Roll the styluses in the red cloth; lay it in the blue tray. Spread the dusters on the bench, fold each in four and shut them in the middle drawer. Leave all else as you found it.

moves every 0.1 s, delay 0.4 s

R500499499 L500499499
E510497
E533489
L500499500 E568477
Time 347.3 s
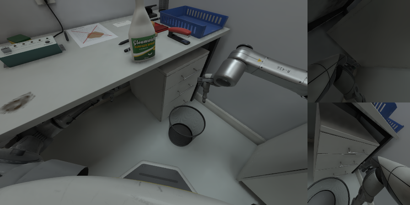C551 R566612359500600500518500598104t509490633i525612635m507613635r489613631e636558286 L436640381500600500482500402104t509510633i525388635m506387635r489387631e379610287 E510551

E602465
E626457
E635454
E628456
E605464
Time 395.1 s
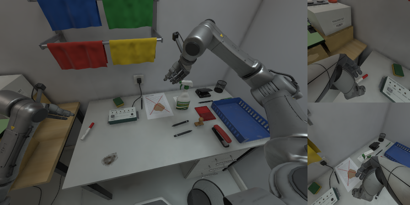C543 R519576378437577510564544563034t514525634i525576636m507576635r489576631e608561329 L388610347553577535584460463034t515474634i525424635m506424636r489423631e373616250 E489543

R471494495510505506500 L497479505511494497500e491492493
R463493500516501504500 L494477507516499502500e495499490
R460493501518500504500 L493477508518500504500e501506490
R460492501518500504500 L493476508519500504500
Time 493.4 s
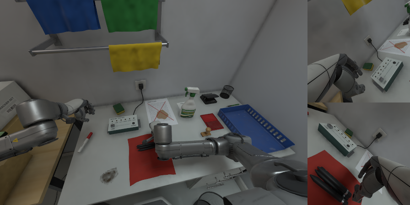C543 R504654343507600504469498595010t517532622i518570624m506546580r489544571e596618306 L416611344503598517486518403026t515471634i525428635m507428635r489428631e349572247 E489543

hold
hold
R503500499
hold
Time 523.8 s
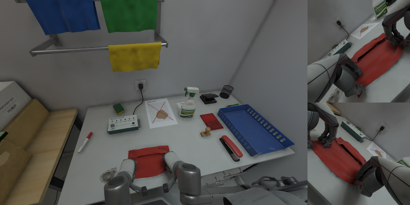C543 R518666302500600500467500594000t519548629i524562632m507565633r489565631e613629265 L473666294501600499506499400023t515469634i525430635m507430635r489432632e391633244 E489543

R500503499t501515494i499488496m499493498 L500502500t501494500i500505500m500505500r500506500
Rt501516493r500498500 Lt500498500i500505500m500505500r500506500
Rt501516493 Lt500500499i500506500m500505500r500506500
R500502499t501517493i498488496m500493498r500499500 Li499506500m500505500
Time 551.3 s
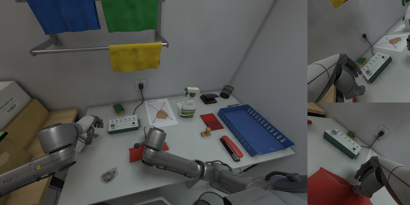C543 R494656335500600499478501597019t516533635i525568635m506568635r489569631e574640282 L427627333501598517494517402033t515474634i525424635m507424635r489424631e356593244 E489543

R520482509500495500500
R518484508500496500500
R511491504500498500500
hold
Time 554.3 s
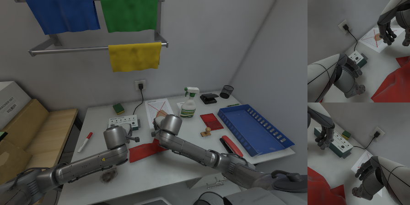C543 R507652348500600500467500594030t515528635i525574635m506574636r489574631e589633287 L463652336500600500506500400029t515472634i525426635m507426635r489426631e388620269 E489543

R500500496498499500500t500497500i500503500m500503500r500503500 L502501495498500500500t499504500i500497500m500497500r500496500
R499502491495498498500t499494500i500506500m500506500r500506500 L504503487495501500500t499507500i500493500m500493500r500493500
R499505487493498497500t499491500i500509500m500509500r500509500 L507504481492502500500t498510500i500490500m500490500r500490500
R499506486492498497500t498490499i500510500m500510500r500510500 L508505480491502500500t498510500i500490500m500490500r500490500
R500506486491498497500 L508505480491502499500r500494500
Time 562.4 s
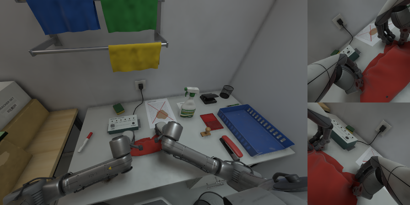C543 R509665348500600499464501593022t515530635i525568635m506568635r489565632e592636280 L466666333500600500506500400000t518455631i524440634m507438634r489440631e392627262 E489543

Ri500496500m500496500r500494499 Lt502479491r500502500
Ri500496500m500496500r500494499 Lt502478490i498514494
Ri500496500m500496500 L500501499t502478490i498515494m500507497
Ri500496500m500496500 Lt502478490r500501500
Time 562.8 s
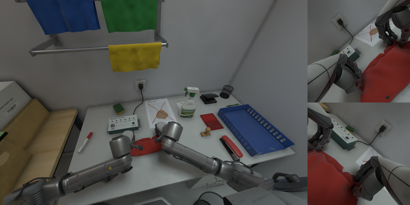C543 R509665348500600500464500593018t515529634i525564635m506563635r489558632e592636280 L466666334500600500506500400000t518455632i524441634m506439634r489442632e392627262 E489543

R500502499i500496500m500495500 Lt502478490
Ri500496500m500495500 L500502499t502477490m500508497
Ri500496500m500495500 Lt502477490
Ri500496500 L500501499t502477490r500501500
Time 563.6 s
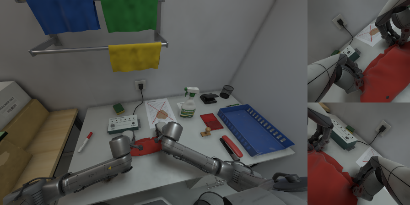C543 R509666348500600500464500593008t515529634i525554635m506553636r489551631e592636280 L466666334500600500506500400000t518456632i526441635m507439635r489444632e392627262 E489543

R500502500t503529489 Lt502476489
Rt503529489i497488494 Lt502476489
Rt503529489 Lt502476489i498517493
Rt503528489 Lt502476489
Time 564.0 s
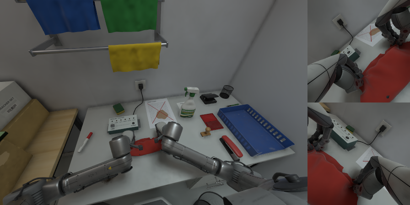C543 R509666348500600499464501593000t516534633i523548633m506551635r489551631e592636280 L466666334500600500506500400000t518456632i525441635m507440635r489445632e392627262 E489543

Rt503528489i496486493 Lt502476489
Rt503528489i496485493 Lt502476489
Rt503528489 Lt502476489
R501501499t503528489 L500501499t502476489
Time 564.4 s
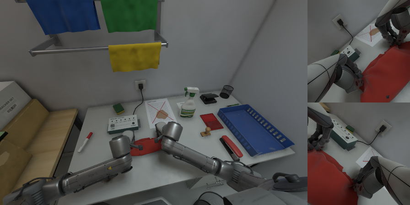C543 R509666348500600499464501593000t516537633i524550634m506552635r489551631e592636280 L466665334500600500506500400000t518456632i524441635m507441635r489446632e392627262 E489543

R501498497t503529489 L500497498t502476489
R502494496t503529488 L500493496t502476489
R503491495t503529488 L500491496t502476489
R503489495t503529488 L500490496t502476489
R502489495t503529488 L500489496t502476489
R502489496t503529488 L499489497t502476489
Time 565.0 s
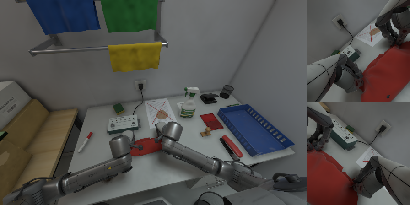C543 R509665347500600499464501593000t516537634i523550634m507552635r489551631e592636279 L466665333500600500506500400000t518456632i525441635m507441635r489446632e392626262 E489543

R502490496501500500500t503529488 L500490497t502476489
R502491496t503529488 L500492497t502476489
R501495497t503529488 L500495497t502476489
Rt503529488 Lt502476489
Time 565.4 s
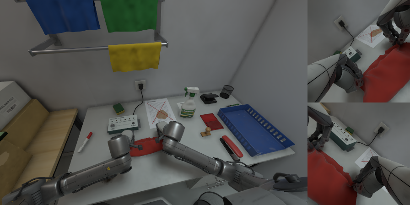C543 R510662345500600500464500593000t516537634i523550634m507552635r489551631e593636279 L466661332500600500506500400000t518456633i525441635m507441635r489446632e392626262 E489543

Rt503529488 L500499499t502476489
R500499499t503529488 Lt502476489
Rt503529488 Lt502476489
R501498497t503529488 L500498497t502476489
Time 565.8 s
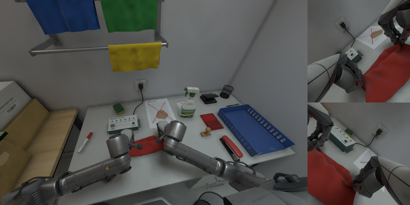C543 R511658344500600501464499593000t516537634i523550634m507552635r489551631e594635279 L466658331500600500506500400000t518456633i525441635m507441635r489446632e391626263 E489543

R503494490t503529488 L501494491t502476489
R504490484500501500500t503529488 L502490485t502476489
R505488480500502500500t503529488 L503488482t502476489e500500499
R505488480t503529488 L503488482t502476489
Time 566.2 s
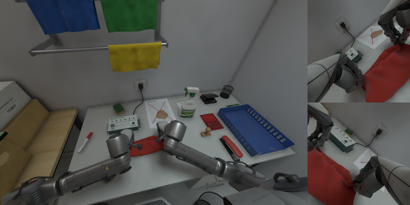C543 R511658344500600500464500593000t516537634i523550634m507552635r489551631e593635279 L466658331500600500506500400000t518456633i525441635m507441635r489446632e392626263 E489543

R506488481500502500500t503529488 L503488483t502476489
R506489481t503529488 L503490483t502476489
R505492480t503529488 L503492481500500501500t502476489
R504494481501500500500t503529488e506500490 L503494480501500501500t502476489
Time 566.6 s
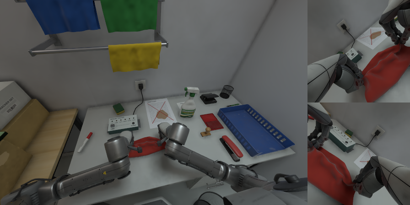C543 R513655338500600501465499594000t516537634i523550634m507552635r489551631e595636276 L467654325500600500506500400000t518456633i525441635m507441635r489446632e391626261 E489543

R504496481502500500500t503529488e508500488 L503496481502500500500t502476489
R505496481503500501500t503529488 L503496481503500500500t502476489
R504496481t503529488 L503496481t502476489
R504498481502500501500t503529488 L503498481502500501500t502476489e501504493
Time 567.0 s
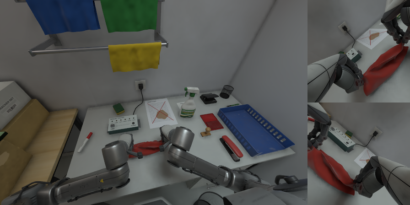C543 R515651331499600501467499594000t516537634i523550634m507552635r489551631e596637272 L468651318500600501506501400000t518456633i525441635m507441635r489446632e392627260 E489543

R504503481502500500500t503529488 L503503481502500501500t502476489e499504491
R505509481502500500500t503529488 L503508481502500500500t502476489
R504511481502500501500t503529488 L503511482502500500500t502476489
R504511481502500501500t503529488 L503511482503500500500t502476489
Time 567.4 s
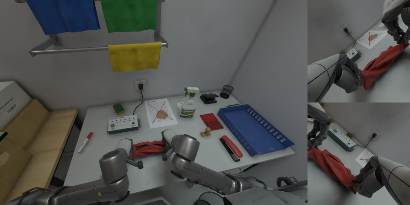C543 R517649323498600504467495594000t516537634i523550634m507552635r489551631e599637266 L469649311500600504506504400000t518456632i525441635m507441635r489446632e392630256 E489543

R504510481503500501500t503529488 L503511481t502476489
R504511482t503529488 L503511482502500500500t502476489
R503511486502500501500t503529488 L502511486502500500500t502476489e498502489
R502510490502500501500t503529488 L502510489t502476489e497500492
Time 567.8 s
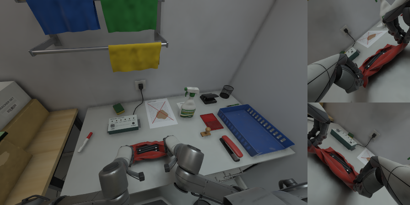C543 R518653316497600508467492594000t516537634i523550634m507552635r489551631e602637257 L470653304499600508506508400000t518456632i525441635m507441635r489446632e392632251 E489543

R502510491t503529488 L501510491501500500500t502476489
R502510491501500501500t503529488e507495489 L502510492502500500500t502476489
R502510491502500501500t503529488 L502510491t502476489
R502508492t503529488 L501508492501500500500t502476489
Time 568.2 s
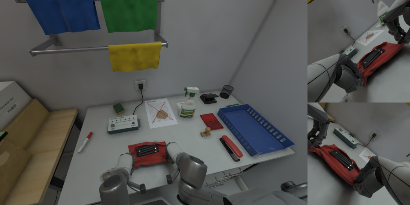C543 R520657310496599511467489594000t516537634i523550634m507552635r489551631e606636247 L471657298499599511506511401000t518456632i525441635m507441635r489446632e392633244 E489543

R501505494t503529488 L500504495501500500500t502476489
Rt503529488 Lt502476489
Rt503529488 L500500499t502476489
Rt503529488 Lt502476489
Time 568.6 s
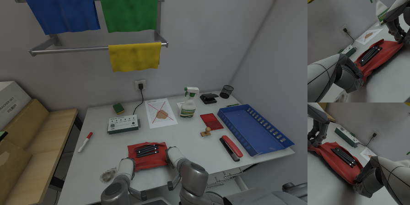C543 R521661307495599513467486593000t516537634i523550634m507552635r489551631e609634241 L472661295499599513506513401000t518456632i525441635m507441635r489446632e391634241 E489543

Rt503529488 Lt502476489
Rt503529488 Lt502476489
R500499500t503529488 L500499501t502476489 B499500500
R499499502t503529488 L499499502t502476489 B497500500
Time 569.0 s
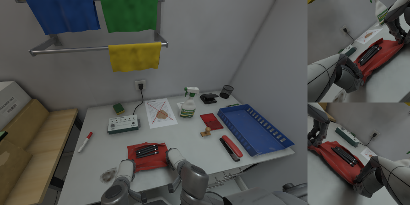C543 R521662306495599513467486593000t516537634i523550634m507552635r489551631e609634239 L472662294499599513506514401000t518456632i525441635m507441635r489446632e391634239 E489543

R499499504t503529488 L499499504t502476489 B495500500
R499499505t503529488 L499499505t502476489 B494500500
R499499507t503529488 L499499507t502476489 B493500500
R498500509t503529488 L498500508t502476489 B491500500
R498500510t503529488 L497500510t502476489 B489500500
R498499510t503529488 L497499510t502476489e497496509 B487500500
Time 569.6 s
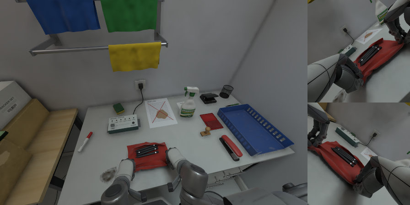C543 R520662307495599513467486593000t516537634i523550634m507552635r489551631e609634240 L472662295499599513506513401000t518456632i525441635m507441635r489446632e391634239 E489543

R497498512t503529488 L497499512t502476489e497495510 B486500500
R497499513t503529488 L497499513t502476489e497495510 B486500499
R497499514t503529488 L497499514t502476489 B485500499
R497500515t503529488 L497499515t502476489 B484500500
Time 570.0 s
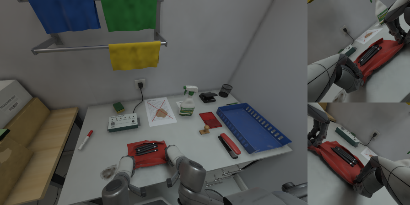C543 R520662311495599513467486593000t516537634i523550634m507552635r489551631e608635243 L471662299499599513506513401000t518456632i525441635m507441635r489446632e391633241 E489543

R496499515501500500500t503529488 L496499515t502476489 B483500500
R496498515t503529488e496501518 L496499515t502476489 B483500500
R496499516t503529488 L496500516t502476489 B482500500
R497499517t503529488 L496499517t502476489 B482500500
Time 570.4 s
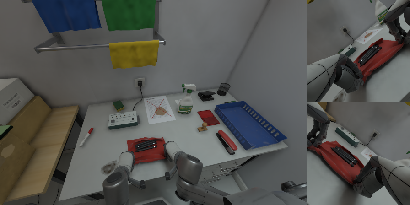C543 R519662316495599513467486593000t516537634i523550634m507552635r489551631e606635248 L470662304499599513506513401000t518456632i525441635m507441635r489446632e390632245 E489543

R497499516t503529488 L497499516t502476489e497494511 B482500499
R497499515t503529488 L497499515t502476489e497493511 B483500499
R496499515t503529488 L496499515t502476489e498494510 B483500500
R496499515t503529488 L496499515t502476489e498496508 B484500500
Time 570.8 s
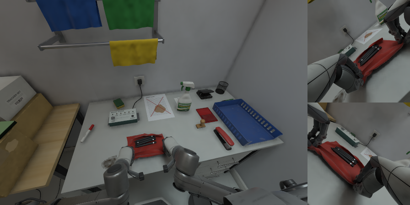C543 R517662323495599513467486593000t516537634i523550634m507552635r489551631e605636255 L468662311499599513506513401000t518456632i525441635m507441635r489446632e389630249 E489543

R497499514t503529488 L497499513t502476489e499496508 B485500500
R498499513t503529488 L497499513t502476489 B486500500
R498499512t503529488 L498499512t502476489 B486499500
R498499510t503529488 L498499510t502476489 B488499500
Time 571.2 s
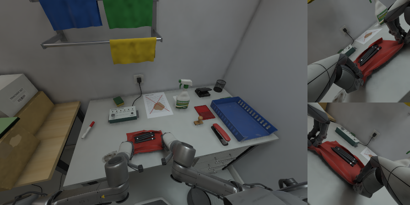C543 R515662330495599513467486593000t516537634i523550634m507552635r489551631e603636260 L467662318499599513506513401000t518456632i525441635m507441635r489446632e388628253 E489543

R498499509t503529488 L498499508t502476489 B489500500
R498499508t503529488 L498499508t502476489 B491500500
R498499507t503529488 L498499507t502476489 B492500500
R499499505t503529488 L499499505t502476489 B494500500
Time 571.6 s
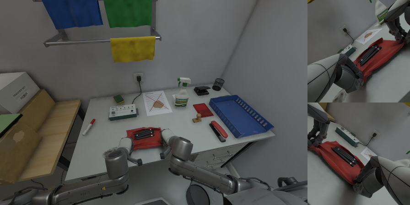C543 R515662336495599513467486593000t516537634i523550634m507552635r489551631e601636265 L466662324499599513506513401000t518456632i525441635m507441635r489446632e388627256 E489543

Rt503529488 L499499503t502476489 B496500500
R499499501t503529488 L499499501t502476489 B498500500
Rt503529488 Lt502476489
Rt503529488 Lt502476489
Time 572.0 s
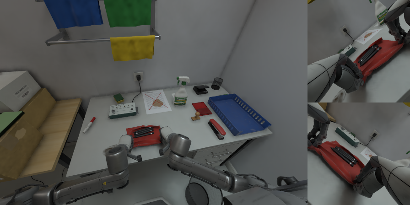C543 R514662339495599514467486593000t516537634i523550634m507552635r489551631e600636268 L465662327499599513506513401000t518456632i525441635m507441635r489446632e388626258 E489543

Rt503529488 Lt502476489
Rt503529488 Lt502476489
Rt503529488 Lt502476489
Rt503529488 Lt502476489
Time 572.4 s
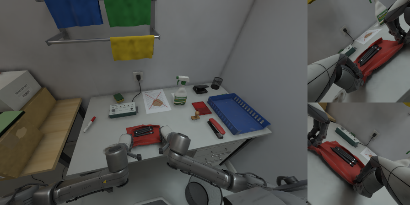C543 R513662340495599514467486593000t516537634i523550634m507552635r489551631e599636269 L465662328499599513506513401000t518456632i525441635m507441635r489446632e387625258 E489543

Rt503529488 Lt502476489
Rt503529488 Lt502476489
Rt503529488 Lt502476489
Rt503529488 Lt502476489
Rt503529488 Lt502476489
R500501499498500499500t503529488 L500501499498500500500t502476489
R500503498496500498500t503529488 L500504498496500500500t502476489
R500505498494500498500t503529488 L500505498495500499500t502476489
R499505498494499498500t503528489 L500505498494500499500t502476489
R500503498t502523492i498490496m499495497r500503501 L500503498t502481492i498513494m499505497r500498500
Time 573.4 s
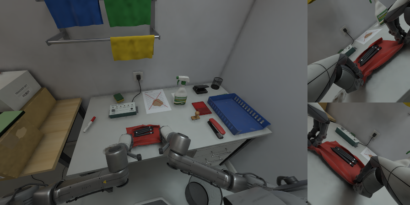C543 R513662340495599513467486593000t516537634i523550634m507552635r489551631e600636268 L465662328499599513506513401000t518456632i525441635m507441635r489446632e388626258 E489543

R500501498498500499500t501510497i501504500m500506500r499511501 L500502498t500496498i499502498m500498499r500492500
Rt499498500i501515502m500510499r500514500 Lt498509502i500492500m500492501r500486501
R500500497t499494501i501516502m501516501 L500500497t498512502i500491500m500491501r500489500
R501500494t498491501i500518500m500514500r500509500 L501499494t498513502i500491501m500493501r500492500
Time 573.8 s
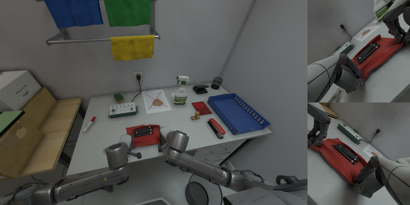C543 R513664339498600506466494594000t516537634i523550634m506552635r489551631e599636271 L465664327500600506506506400000t518456633i525441635m507441635r489446632e388625258 E489543

R503499489t499495500i500507499m500508500 L502499489t499506500i500496500m500497500
R504499486t500499500i500501499m500501500 L503499486t500502500i500499500
R503499485 L503499485
R503500486 L502500485
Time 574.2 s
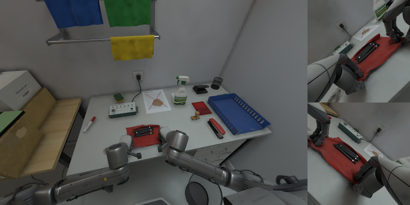C543 R514665339499600504466495594014t516535634i525565637m507565635r489565631e598636271 L465665326500600505506505400015t516464634i525433635m506432635r489433632e388626258 E489543

R503499486 L502500486e499501496
R503500486 L502500486
R503499486 L503499486
R503499486 L503499485
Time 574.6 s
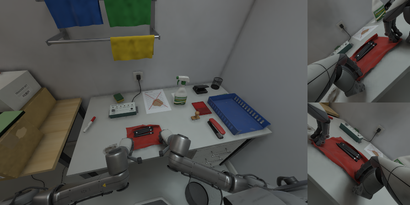C543 R515665333499600505466495594020t516532634i525569635m507569635r489569631e600636267 L466665321500600506506506400021t515468634i525431635m507431635r489430632e388627255 E489543

R504499486t500499500i500501500m500501500r500501500 L503499486t500501500i500499500m500499500r500499500
R504494491502500501500t499496500i500504500m500504500r500504500e507497493 L500494491502500500500t499504500i500495500m500495500r500495500
R503487497504500502500t499495500i500505500m500505500r500505500e507496497 L498487496504500500500m500496500
R503483501506500502500e506497499 L496483500505500501500i500497500
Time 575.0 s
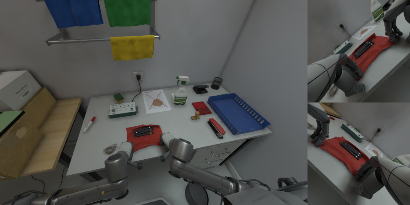C543 R516665328498600505466495594020t516532634i525569635m507569635r489569631e601637263 L467665316500600506506506400021t515468634i525431635m507431635r489430632e388628253 E489543

R503483503506500502500 L496482501506500501500
R501485512 L495485511
R497487522 L493487522501500500500e495489517
R495489530499500500500 L491490531499500500500e494486523
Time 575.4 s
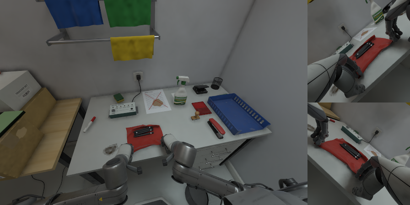C543 R517662326497600508466491594028t515528634i525573635m507573635r489573631e604636260 L467662313500600509506509401029t515472634i525427635m507427635r489426632e388629250 E489543

R494490532498500499500 L490490533498500500500e495486522
R495489531 L490489532e496487521
R495488529499500500500 L491488531499500500500e496486520
R495489530499500500500 L491488531e497486520
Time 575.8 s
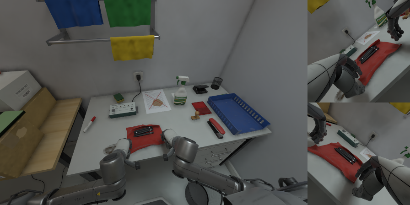C543 R517656332495599512467487593030t515527634i525574635m507574635r489574632e604635264 L464656320499599513506513401029t515472634i525426635m507427635r489425632e386627254 E489543

R494489531 L491489532499500499500e497486519
R495489531499500499500 L491489532499500499500e498486519
R495489530 L491489532499500500500e499486519
R497491520 L493492521
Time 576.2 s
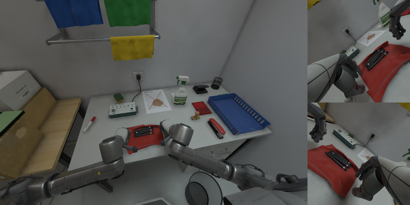C543 R515652345496599510466489594030t515527634i525574635m507574635r489574632e600633276 L460652333499599510506510401029t515472634i525426635m507427635r489425632e384621262 E489543

R499496507 L497496508
R500498500
hold
R500499499500500500500
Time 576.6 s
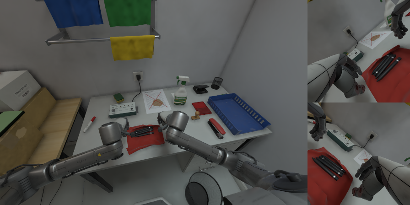C543 R513648357497600508466491594030t515527634i525574635m507574635r489574632e596630288 L457648346499600508506508401029t515472634i525426635m507427635r489425632e384615270 E489543

hold
R498502502499500500500 L500502502
R494508509498500499500 L501507510498500500500
R490513516497500499500 L502513518496500499500
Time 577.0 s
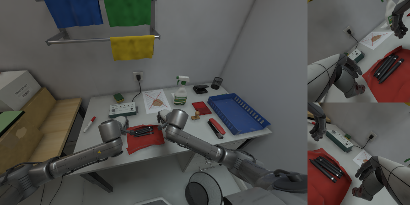C543 R513648358497600509466491594030t515527634i525574635m507574635r489574632e595629290 L456648347499600509506509401029t515472634i525426635m507427635r489425632e383614271 E489543

R488515519496500499500 L502516522496499499500
R487515519496500499500 L502516522496500500500
R487514518497500499500 L502514521497500500500
R489514514498500499500 L502513518497500500500
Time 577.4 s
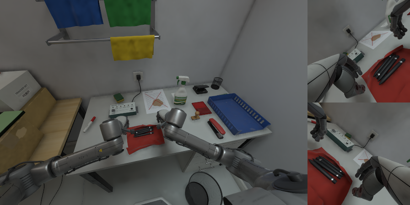C543 R511650361498600506466493594030t515527634i525574635m507574635r489574632e594629291 L457650350499600507506507400029t515472634i525426635m507427635r489425632e384614272 E489543

R494513508 L501513509e506499506
R499512502 L501511502e502501501
R500511499 L500511498
R500511498 L500511499
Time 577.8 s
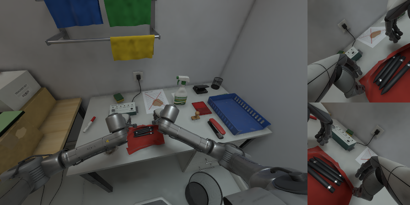C543 R506656368500600501466499594030t515527634i525574635m507574635r489574632e587629296 L458657358500600501506501400029t515472634i525426635m507427635r489425632e389614277 E489543

R500511499 L500511500
R501510499 L500510499
hold
R500501499
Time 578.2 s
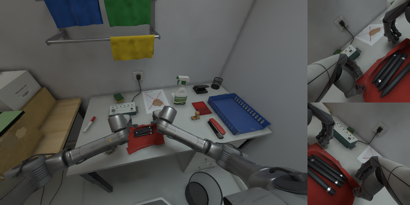C543 R505662370500600500466500594030t515527634i525574635m507574635r489574632e585629297 L458662360500600500506500400029t515472634i525426635m507427635r489425632e390614278 E489543

R500499499 L500499499
hold
hold
hold
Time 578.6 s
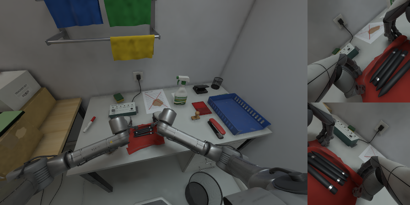C543 R505665370500600500466500594030t515527634i525574635m507574635r489574632e585631295 L458665360500600500506500400029t515472634i525426635m507427635r489425632e391616277 E489543

hold
R500501499 L500500499
R500503499 L500501499
R500503499 L500501499
R500504499 L500501499
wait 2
Rt501503500i500497500m500497500r500497500 Lt501497500i500502500m500503500r500504500
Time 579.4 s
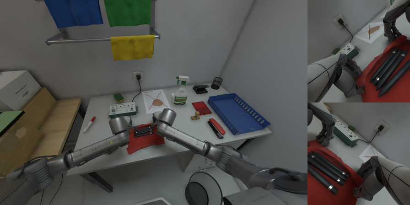C543 R505665370500600500466500594030t515527634i525574635m507574635r489574632e585631295 L458665360500600500506500400029t515472634i525426635m507427635r489425632e391616277 E489543

Rt501505500i500495500m500495500r500495500 Lt501494500i500504500m500505500r500506500
R500503499i500495500m500495500r500495500 L500501499i500504500r500506500
Rt501505500i500495500m500495500r500494500 L500502499t501496500i500504500m500505500r500506500
R500503500t501505500i500495500m500495500r500494500 Lt501496500i500504500m500505500r500506500
Rt501505500i500495500m500495500r500494500 Li500504500m500505500r500506500
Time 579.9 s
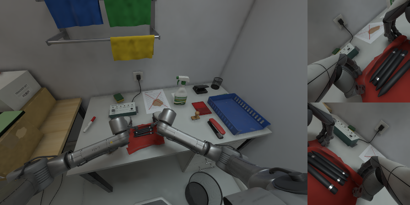C543 R505666370500600500466500594029t515527634i525573635m507573635r489574632e585631295 L458666360500600500506500400028t515472634i525427635m507427635r489426632e391616277 E489543

Rt501506500i500495500m500495500r500494500 Lt501496500i500505500m500505500r500506499
R500502499t500501500i500495500m500495500r500494500 Lt501496500i500505500m500505500r500506499
Ri500494500m500494500r500494500 Lt501496500i500505500m500505500r500506500
Ri500494500m500494500r500494500 Lt501496500i500505500m500505500
